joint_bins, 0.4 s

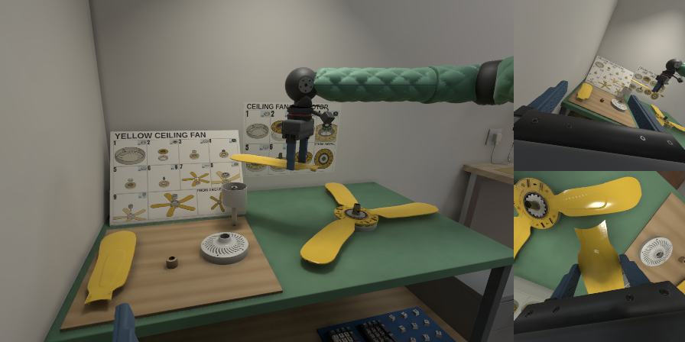R joints 79 61 -84 110 84 -88 35, 722 -337 216, 0 0 -100, -23 97 0, 72. L joints -23 -3 21 144 -109 47 -40, 508 284 214, 91 -41 8, -42 -89 20, 110. Torso joints 757. Base. Camera 277 292 416, 66 -69 -29, -72 -69 3

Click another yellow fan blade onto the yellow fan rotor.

117 149 121 124 121 146 79 132 128 128 128 128 128 128 128 255 128 128 128 128
